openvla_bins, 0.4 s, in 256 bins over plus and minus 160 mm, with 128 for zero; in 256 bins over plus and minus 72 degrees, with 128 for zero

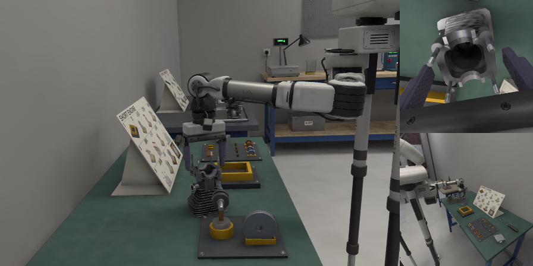R 15 88 1057, 3 97 23, -94 11 -33, 92. Base. Camera 1290, -4 -97 -23

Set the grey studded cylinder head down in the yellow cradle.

128 139 131 128 128 128 213 128 128 128
